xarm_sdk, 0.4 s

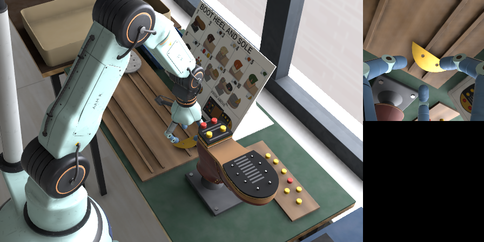R 387 110 859, 0 0 -100, 100 10 0, 54, tips 0 -36 139, 30 18 137, -30 17 137. Base. Camera -129 -738 1947, 35 60 -72, 86 -50 1
arm.set_servo_cartesian([386.8, 110.4, 859.1, 179.9, -0.1, 95.6])
arm.set_gripper_position(325)
arm.move_thumb(0.0, -36.1, 139.1)
arm.move_index(30.0, 17.5, 136.8)
arm.move_middle(-30.0, 17.4, 136.6)
base.move(0.0, 0.0, 0.0)

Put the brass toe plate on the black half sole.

arm.set_servo_cartesian([386.4, 109.6, 853.1, 179.7, -0.1, 95.4])
arm.set_gripper_position(335)
arm.move_thumb(0.0, -35.8, 137.0)
arm.move_index(30.9, 18.2, 137.3)
arm.move_middle(-31.1, 18.2, 136.8)
base.move(-0.2, 0.0, 0.0)
